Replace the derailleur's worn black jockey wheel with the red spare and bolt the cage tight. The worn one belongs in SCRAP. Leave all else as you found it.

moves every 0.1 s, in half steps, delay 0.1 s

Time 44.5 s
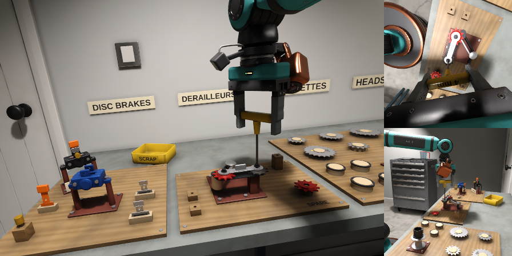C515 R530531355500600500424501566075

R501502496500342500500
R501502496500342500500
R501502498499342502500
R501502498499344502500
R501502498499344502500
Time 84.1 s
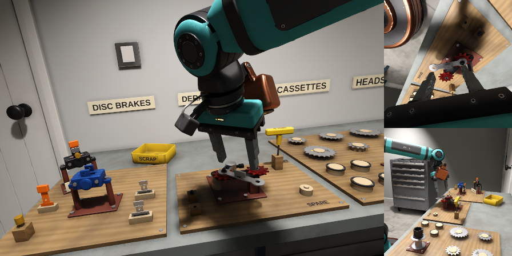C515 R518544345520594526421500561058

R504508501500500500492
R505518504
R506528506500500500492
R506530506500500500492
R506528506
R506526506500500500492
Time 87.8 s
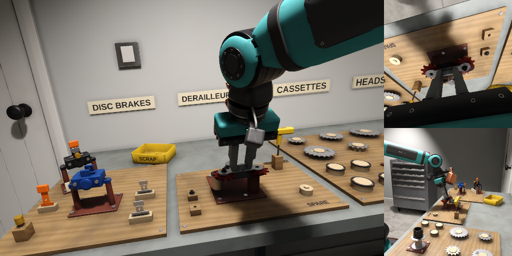C515 R521551354497594533401501488023

R500502500500500500500
hold
hold
hold
hold
R501500498500502500510
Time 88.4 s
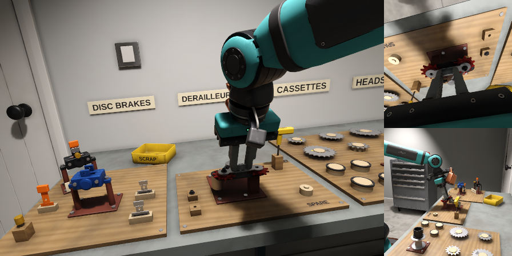C515 R521551354496594533401501487023

R501500498500502500509
R501500498
hold
R501490496
R502474490
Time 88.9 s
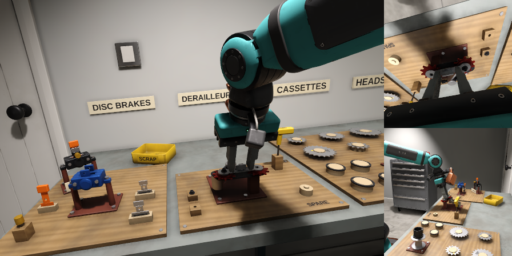C515 R521552354496594533401500488032

R490460486496500499500
R467454486490500498500
R437464492484500498500
R408484501477500498500
R393500508474500497500
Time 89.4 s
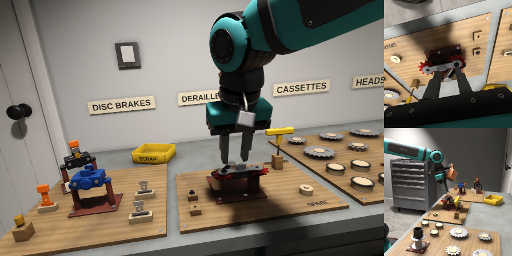C515 R514545353497596526401501488032

R384510509469500497500
R392524510469500497500
R413544505469500497500
R442558502473500499500
R469562497477500498500
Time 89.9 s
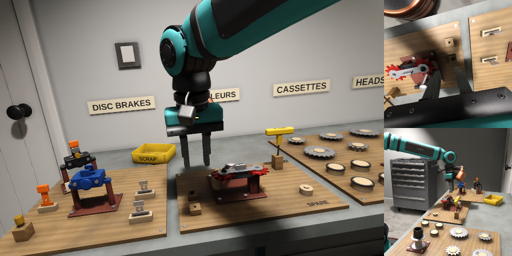C515 R496550355499600509401501488032

R488548498484500498500
R497528497
hold
hold
hold
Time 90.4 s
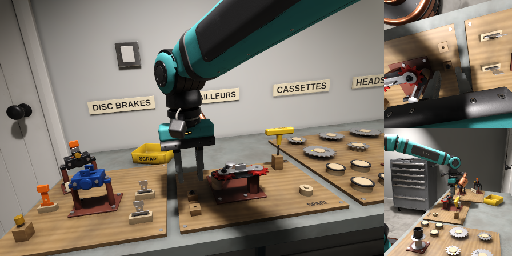C515 R493557354500600500401500488032

hold
R501512498
R501524498
R501532498
R501532498
R501528498
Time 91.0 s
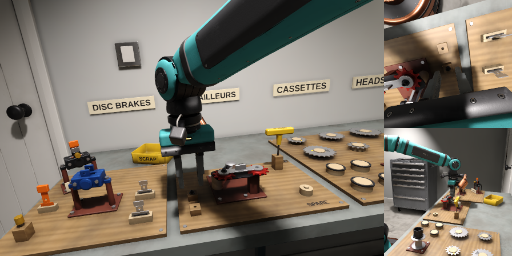C515 R493561354500600500401500488032

R501524498
hold
R503508499
hold
hold
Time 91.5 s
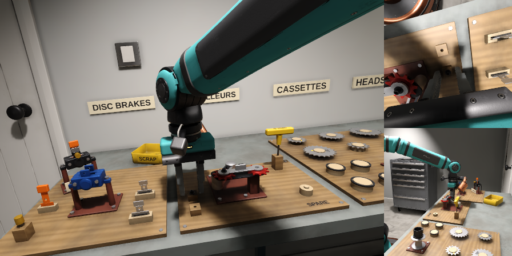C515 R493565354500600500401500488032

hold
R501498498500500500468
hold
hold
hold
R501496498
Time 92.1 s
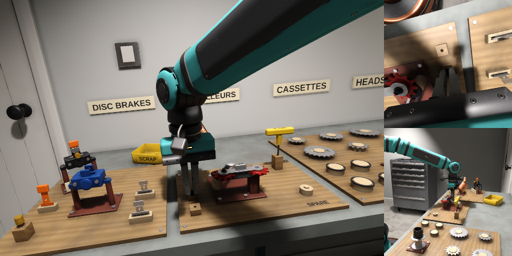C515 R493565354500600500401500488007

R501484498
R503468499
R509444499
R517422500500502500500
R530402500
R544394501500504500500
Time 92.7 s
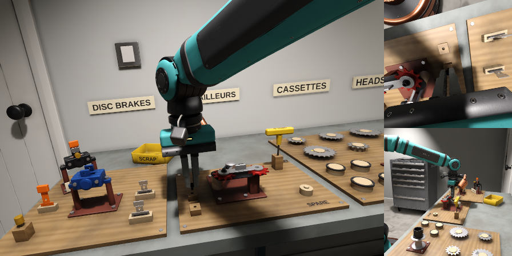C515 R494559354500600500401500488007

R572412500500506500500
R602436501500508500500
R625464500500508500500
R638482501500508500500
R640498501500508500500
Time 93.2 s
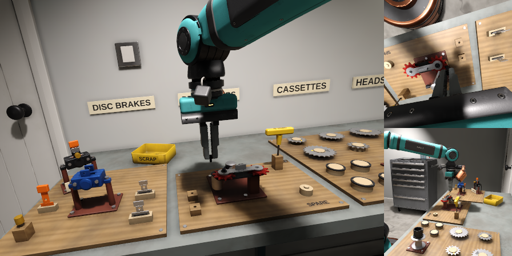C515 R510543355500600500400500492007

R632510501501508498500
R597526501501506498500
R558538499
R526534499501502498500
R509522499
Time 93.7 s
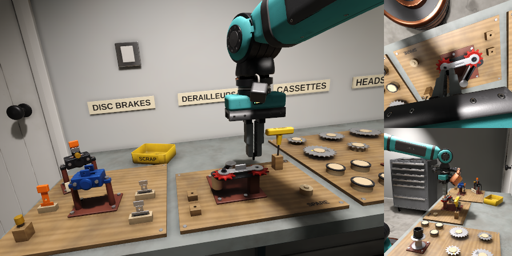C515 R529546355499600500400499496007

hold
hold
hold
R501502498
R501504498
R501506498
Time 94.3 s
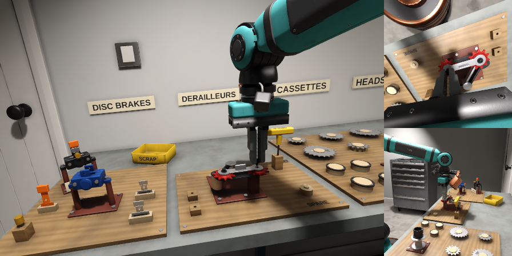C515 R530549355500600500400500497007

R501506498
R501510498
R501510498
R501508498
R501504498
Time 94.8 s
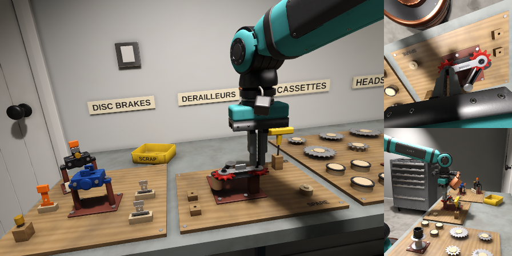C515 R530551355500600500400500497007

hold
R501500498
hold
hold
R501500498500500500513
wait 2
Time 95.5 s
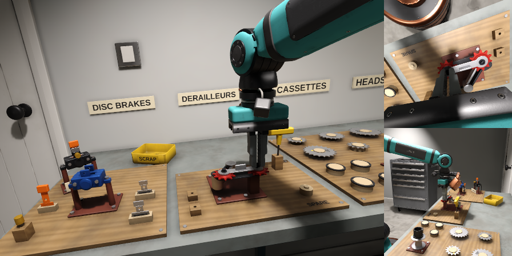C515 R530551355500600500400500497020

hold
R501492498
R501484498
R501476498
R501472498
R501476498
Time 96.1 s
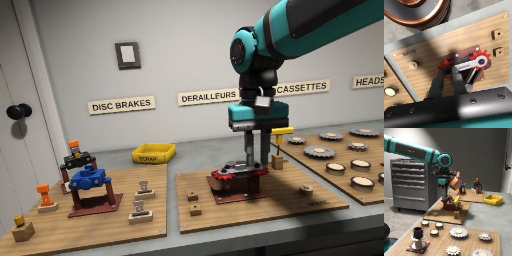C515 R530550355500600500400500497020

hold
hold
hold
hold
R507482509500500500540
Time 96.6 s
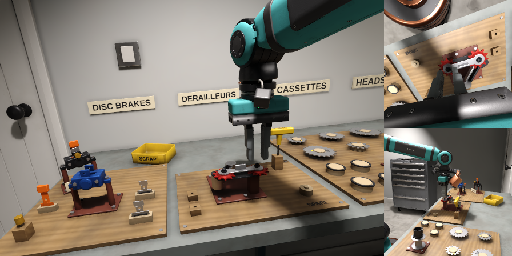C515 R530547355500600500400500497020

R518464521500498500540
R533442539500496500540
R546432555502494501540
R563440574502492501530
R574458590500492500500
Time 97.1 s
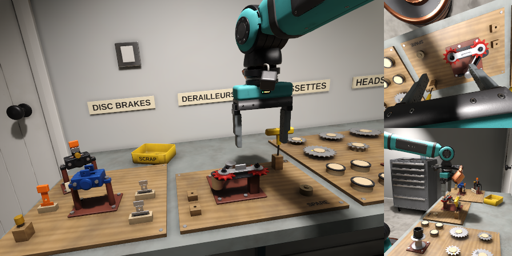C515 R536538362500600500400500494100

R583478600500492500500
R582492602500490500500
R573498588
R558498568501494498500
R536500541501496498500
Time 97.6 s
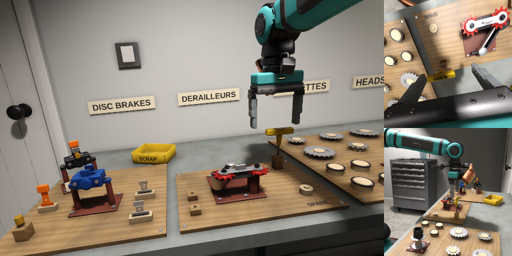C515 R550536380499600500401499489100

R520498520
hold
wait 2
R498498499
hold
hold
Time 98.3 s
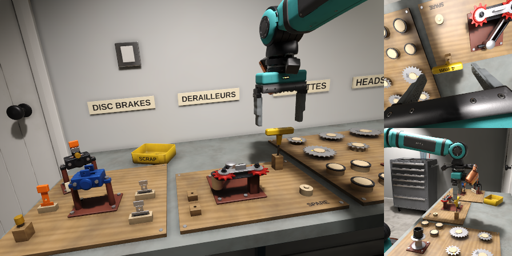C515 R553536383500600500401500488100

hold
R499498497
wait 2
R501512498501500503500
R501528496
R504550495501502504500
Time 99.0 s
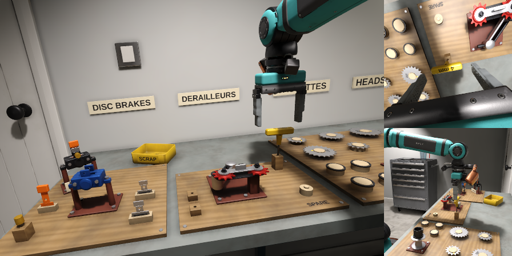C515 R553538383499600500401499488100

R504562495501502504500
R503560497
R501550498
R499532497
R499516497502500501500
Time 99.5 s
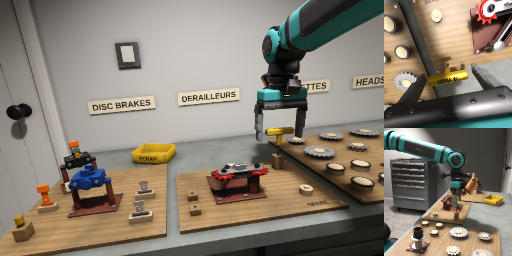C515 R553548383497600500401497489100

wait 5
R501498498
hold
hold
R501498498500500500460
R501498498500500500460
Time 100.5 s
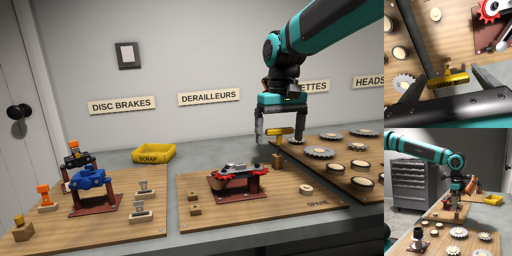C515 R553549383497600501401497488100

R501498498500500500460
R501498498500500500460
R501498498500500500490
R501498498500500500490
R499486497501500498490
R498466499499500496500
R496434499500500494500
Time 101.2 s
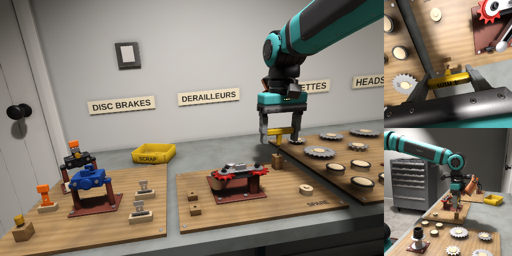C515 R553548383498600501401498489075

R496402499
R494384494499484496500
R488382485501456498500
R480402474500422500500
R473434463500392500500
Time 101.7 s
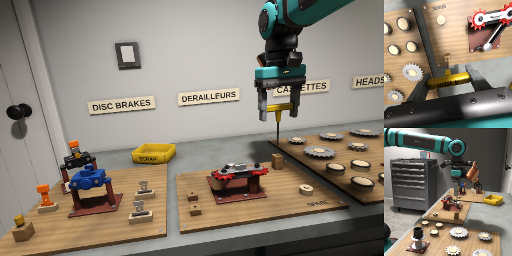C515 R551529382500600501404500472075

R467464456498372499500
R464484453498360499500
R464492453498356499500
R464496451499354502500
R464496451499354502500
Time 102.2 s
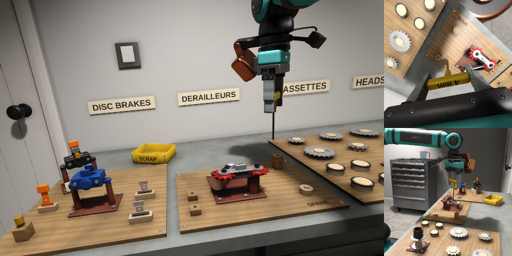C515 R545524373500600500461500408075

R463498450499354502500
R463496450500354500500
R462498452500354500500
R464496453498352499500
R464498451498352499500
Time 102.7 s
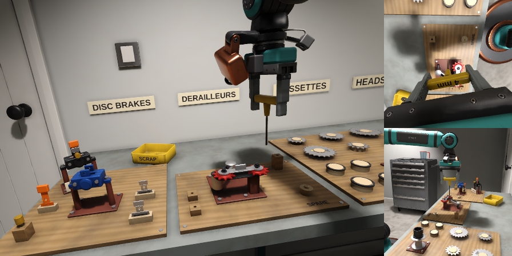C515 R538524365500600500553500415075

R464500451497356501500
R466504454499360502500
R470512459499378502500
R475524468500402500500
R485528477500432500500
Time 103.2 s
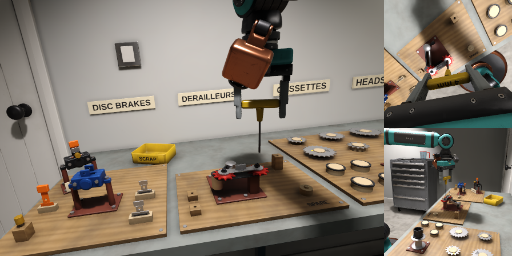C515 R532525357500600500598500480075

hold
R496510492
hold
hold
R501498498
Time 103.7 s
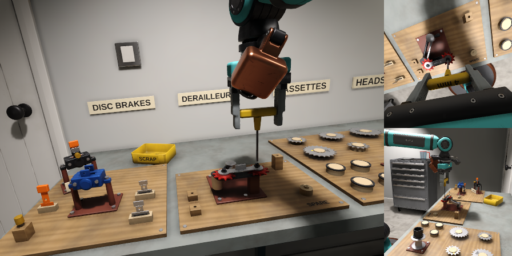C515 R530529355500600500600500502075

hold
R501500498
R500502500
R500506500
R500508500
R501510498
R501510498
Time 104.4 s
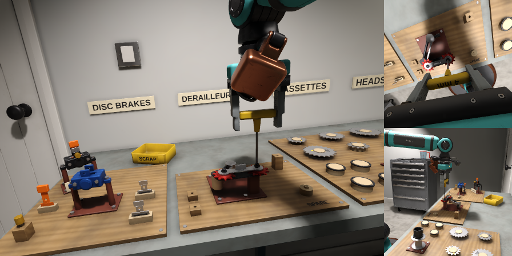C515 R530530355500600500600500502075

hold
R501504498
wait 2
R501502498500544500500
R501502498500590500500
R501502498500630500500
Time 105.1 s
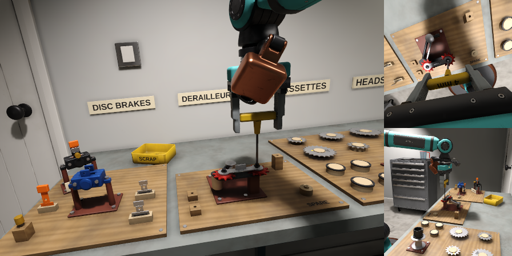C515 R530531355500600500600500500075

R501502498500648500500
R501502498500654500500
R501502498500656500500
R501502498500656500500
R501502496502656501500
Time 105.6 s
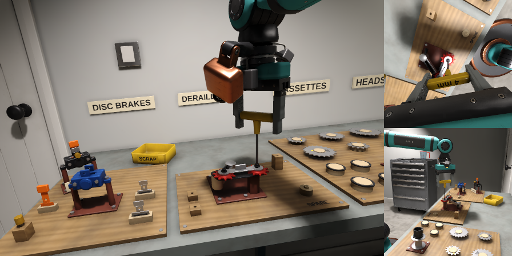C515 R530531355500600499562500421075

R501502496502656501500
R501502496502656501500
R501502498500656500500
R501502498500656500500
R501502498500656500500
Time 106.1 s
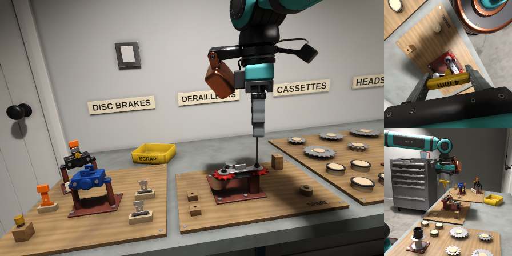C515 R530531355500600500466500406075

R499502497500656500500
R501502498500658500500
R501502498500658500500
R501502498500658500500
R501502498500656500500
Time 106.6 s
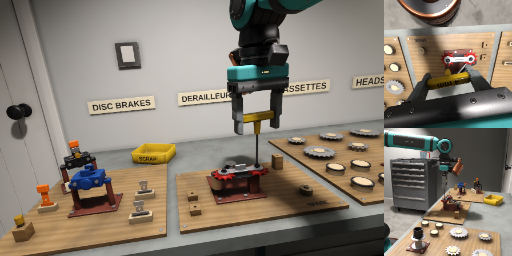C515 R530531355500600500402500480075

R500502500500656500500
R500502500500656500500
R500502500498656499500
R501502498500656500500
R501502498500656500500
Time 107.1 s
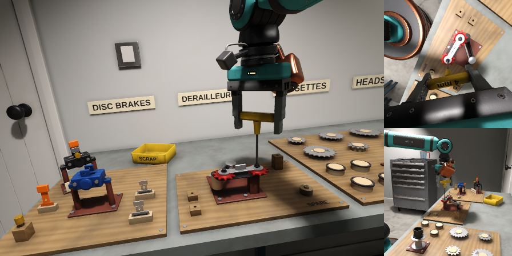C515 R530531355500600500439500579075

R501502498500656500500
R501502498500658500500
R500502500498658499500
R501502498498658499500
R501502498500648500500
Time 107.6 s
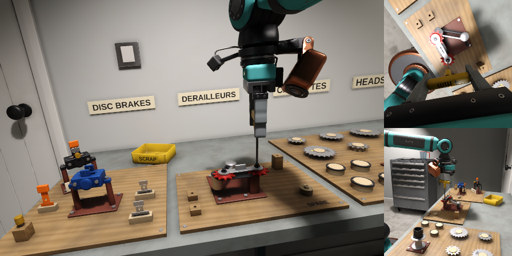C515 R530531355500600500536500593075

R501502498500610500500
R501502498500566500500
hold
hold
hold
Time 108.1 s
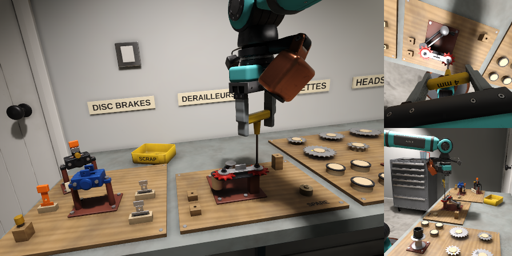C515 R530531355500600500581500559075

hold
R501496498
R501492498
R501488498
R501484498500494500500
R501488498500456500500
